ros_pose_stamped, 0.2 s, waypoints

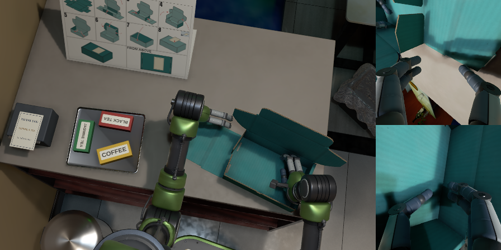R 497 -63 29, 61 33 -72, 73 13 67, 29, tips 0 -20 144, 12 26 146, -12 25 147. L 564 182 50, 23 -61 -76, 6 79 -61, 75, tips 0 50 146, 12 -41 147, -12 -42 147. Base. Camera 134 137 1365, 28 9 -96, 33 -94 0
right_pose: {position: {x: 0.4975, y: -0.0625, z: 0.0290}, orientation: {x: 0.565, y: 0.736, z: 0.342, w: 0.151}}
right_gripper: {position: 0.0289}
right_thumb: {thumb_x: 0.0000, thumb_y: -0.0203, thumb_z: 0.1436}
right_index: {index_x: 0.0115, index_y: 0.0259, index_z: 0.1463}
right_middle: {middle_x: -0.0115, middle_y: 0.0254, middle_z: 0.1469}
left_pose: {position: {x: 0.5644, y: 0.1816, z: 0.0501}, orientation: {x: -0.009, y: 0.938, z: -0.324, w: 0.119}}
left_gripper: {position: 0.0746}
left_thumb: {thumb_x: 0.0000, thumb_y: 0.0501, thumb_z: 0.1456}
left_index: {index_x: 0.0115, index_y: -0.0415, index_z: 0.1465}
left_middle: {middle_x: -0.0115, middle_y: -0.0418, middle_z: 0.1467}
base: {forward: 0.0000, left: 0.0000, turn_left: 0.000}

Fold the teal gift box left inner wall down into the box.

right_pose: {position: {x: 0.4985, y: -0.0630, z: 0.0231}, orientation: {x: 0.566, y: 0.737, z: 0.338, w: 0.149}}
right_gripper: {position: 0.0451}
right_thumb: {thumb_x: 0.0000, thumb_y: -0.0353, thumb_z: 0.1466}
right_index: {index_x: 0.0115, index_y: 0.0265, index_z: 0.1462}
right_middle: {middle_x: -0.0115, middle_y: 0.0297, middle_z: 0.1468}
left_pose: {position: {x: 0.5322, y: 0.2112, z: 0.0609}, orientation: {x: -0.029, y: 0.902, z: -0.414, w: 0.117}}
left_gripper: {position: 0.0788}
left_thumb: {thumb_x: 0.0000, thumb_y: 0.0521, thumb_z: 0.1456}
left_index: {index_x: 0.0115, index_y: -0.0426, index_z: 0.1465}
left_middle: {middle_x: -0.0115, middle_y: -0.0430, middle_z: 0.1467}
base: {forward: 0.0001, left: 0.0000, turn_left: 0.000}
